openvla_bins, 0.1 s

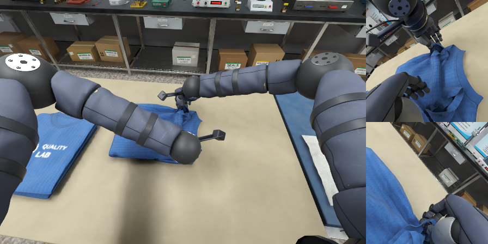R -10 -64 726, -1 62 78, -27 -76 60, 0, tips 16 53 118, 23 58 126, 4 54 124, -12 50 122, -28 52 110. L -22 85 576, -4 58 81, 32 78 -54, 59, tips 15 -10 124, 21 -84 126, 4 -84 125, -12 -84 121, -28 -87 109. Base. Head -7 49. Camera 549, 0 -66 -75

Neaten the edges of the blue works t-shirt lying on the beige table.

128 128 128 128 128 128 0 128 128 128 128 128 128 128 128 128 128 128 128 128 128 128 128 130 130 128 128 128 158 128 128 128 128 128 128 128 128 128 128 128 128 128 128 128 128 128 128 128 128
